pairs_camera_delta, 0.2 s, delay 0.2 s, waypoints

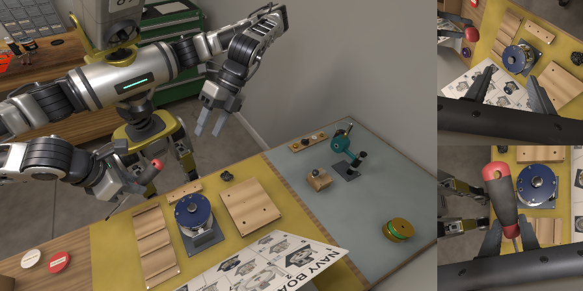R -204 100 531, 39 37 84, 62 56 -54, 27. L -27 -37 548, -40 84 37, 65 -2 76, 55. Base. Camera 692, -5 -66 -75

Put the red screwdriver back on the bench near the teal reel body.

R: position x=-67 y=+7 z=-13 rotation rx=-10.4 ry=-8.8 rz=+10.5 grip=-27 | L: position x=+69 y=-38 z=+55 rotation rx=+12.1 ry=+11.3 rz=-8.1 | base forward=+0 left=+0 turn_left=+0.0
